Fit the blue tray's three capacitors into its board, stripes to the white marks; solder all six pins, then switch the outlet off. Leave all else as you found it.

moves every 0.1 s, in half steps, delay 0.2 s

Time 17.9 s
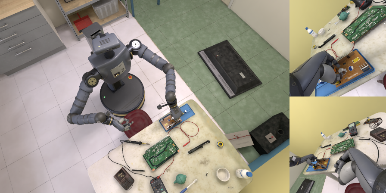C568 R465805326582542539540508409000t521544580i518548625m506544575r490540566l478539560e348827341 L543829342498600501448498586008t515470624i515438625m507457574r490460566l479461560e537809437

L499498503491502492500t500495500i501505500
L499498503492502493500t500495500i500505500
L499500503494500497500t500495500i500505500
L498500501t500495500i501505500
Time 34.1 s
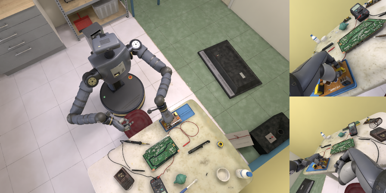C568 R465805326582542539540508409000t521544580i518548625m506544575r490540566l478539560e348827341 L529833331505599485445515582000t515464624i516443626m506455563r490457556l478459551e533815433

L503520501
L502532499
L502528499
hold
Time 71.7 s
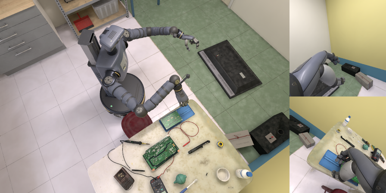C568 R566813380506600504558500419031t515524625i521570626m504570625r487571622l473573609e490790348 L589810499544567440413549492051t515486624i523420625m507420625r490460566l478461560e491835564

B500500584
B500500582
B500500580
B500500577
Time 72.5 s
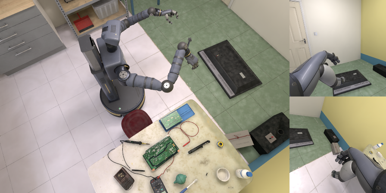C568 R586813459503600506589500455031t515524625i521570626m504570625r487571622l473573609e533790395 L551810575567567467427549453051t515486624i523420625m507420625r490460566l478461560e433835587

B500500557
B500500552
B500500547
R501500497 L502500499 B500500541
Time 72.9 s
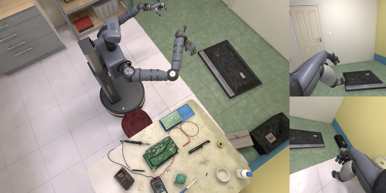C568 R583813489502600507596500471031t515524625i521570626m504570625r487571622l473573609e543790417 L528810597571567480437549440051t515486624i523420625m507420625r490460566l478461560e411835588

B500500534
B500500528
B500500521
R499500498 B500500514
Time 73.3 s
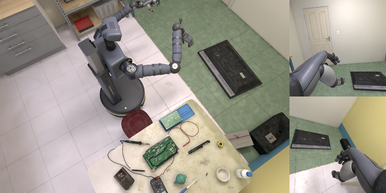C568 R579813507501600507598500482031t515524625i521570626m504570625r487571622l473573609e547790431 L512810609573567487444549434051t515486624i523420625m507420625r490460566l478461560e397835586

R500500496 L502498496 B500500507
B502500501
L502500499 B506500493
B512500483
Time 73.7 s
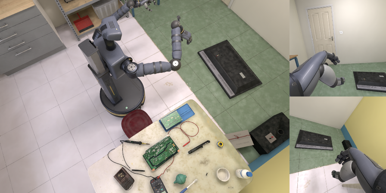C568 R577812511501600507599500485031t515524625i521570626m504570625r487571622l473573609e548790435 L509810611574567489445549432051t515486624i523420625m507420625r490460566l478461560e394835586

B519500474
R504502500 L504502500 B526499466
R503502498 B533499458
L503500498 B538498452
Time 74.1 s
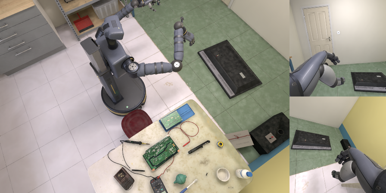C568 R587812504502600507598500478031t515524625i521570626m504570625r487571622l473573609e552790430 L525810609573567484441550436051t515486624i523420625m507420625r490460566l478461560e409835592

B543498446
R502500499 B548497440
L503500498 B553497435
R503502498500502500500 B556496430
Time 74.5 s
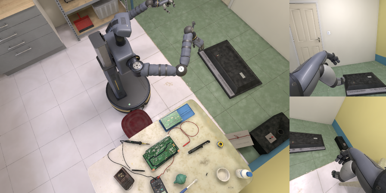C568 R607812486503600507593500462031t515524625i521570626m504570625r487571622l473573609e560790419 L563810600569567473431550447051t515486624i523420625m507420625r490460566l478461560e446835602

B559496426
B562496423
R499500498 B564495422
B564495419
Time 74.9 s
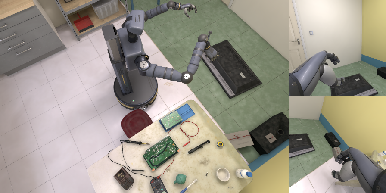C568 R630812457505600506581500442031t515524625i521570626m504570625r487571622l473573609e569790402 L613810577561567458421549464051t515486624i523420625m507420625r490460566l478461560e499835606

B565495419
R498498497 B565495420
B564495420
B562495423
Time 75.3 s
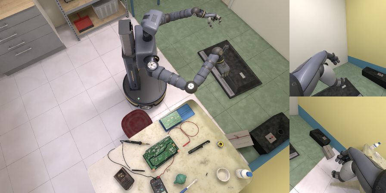C568 R646812419506600505564500423031t515524625i521570626m504570625r487571622l473573609e574790381 L660810540549567444414549484051t515486624i523420625m507420625r490460566l478461560e557835596

B559495426
B556495430
B553496436
B549497442
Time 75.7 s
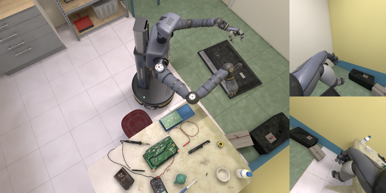C568 R653813381507600503545500410031t515524625i521570626m504570625r487571622l473573609e573790361 L694811496534567434413549505051t515486624i523420625m507420625r490460566l478461560e607835574

R501500502 B544497447
R499498503 L497498502 B538497452
B533498460
L498498504 B527498468
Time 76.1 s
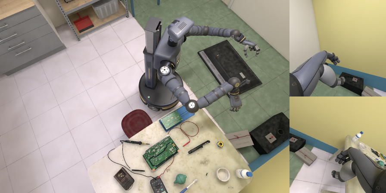C568 R652813353507600502529500404031t515524625i521570626m504570625r487571622l473573609e570790347 L713811459523567429415549520051t515486624i523420625m507420625r490460566l478461560e640835551

R500498504 B521498476
B514499485
R499498503500498500500 L498498504 B507499493
L499498505 B501499495
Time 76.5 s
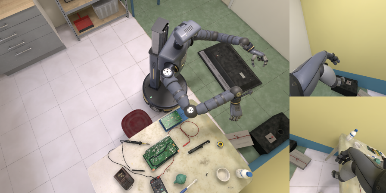C568 R651813340507600502521500402031t515524625i521570626m504570625r487571622l473573609e569790340 L719811440517567428417549526051t515486624i523420625m507420625r490460566l478461560e654835538

B499499489
B500499478
L500500496 B500499467
R500502496 L499500494 B500499460
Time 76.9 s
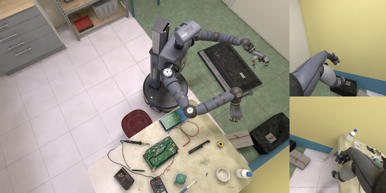C568 R647812338507600501519500402031t515524625i521570626m504570625r487571622l473573609e565790340 L719810436515567427418550528051t515486624i523420625m507420625r490460566l478461560e656835535

R497500499 B500499452
R497498499500502500500 L497498499 B500499445
B500499438
R499500498 B499499432
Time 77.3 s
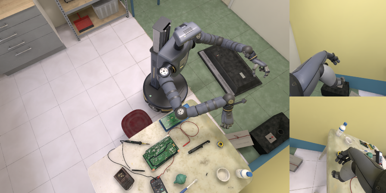C568 R627812324507600500504500400031t515524625i521570626m504570625r487571622l473573609e547790338 L712810411504567426423549540051t515486624i523420625m507420625r490460566l478461560e664835519

R497500499 L499500498 B499499428
B499499424
B500499421
B500499420
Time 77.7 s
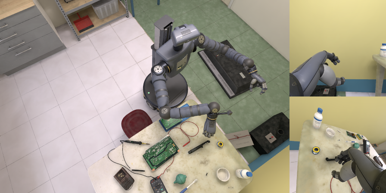C568 R593812309507600499482500402031t515524625i521570626m504570625r487571622l473573609e517790340 L695810376488567427433549556051t515486624i523420625m507420625r490460566l478461560e671835491

L500498500 B499499421
B499498422
B499498423
B499498427
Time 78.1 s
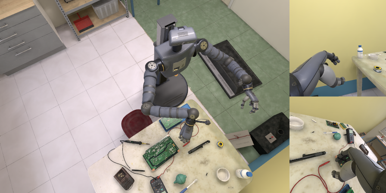C568 R553813302507600497459500409031t515524625i521570626m504570625r487571622l473573609e487790351 L667810342471567432449549570051t515486624i523420625m507420625r490460566l478461560e672835460

B499498433
B499498439
L501500502 B499498446
B499498453
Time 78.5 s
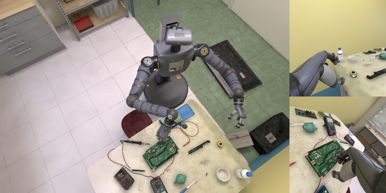C568 R517813304506600496441500419031t515524625i521570626m504570625r487571622l473573609e463790365 L638810320458567439464549579051t515486624i523420625m507420625r490460566l478461560e667835433

R503500501 B499498462
L503500501 B499498471
L504500502 B499498481
R503498501 B500498491
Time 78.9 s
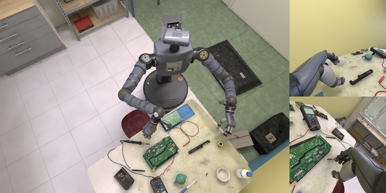C568 R497813308505600495432500427031t515524625i521570626m504570625r487571622l473573609e451790376 L619810310451567445474549583051t515486624i523420625m507420625r490460566l478461560e662835419

R504498500 L504498502
L503500501
hold
hold
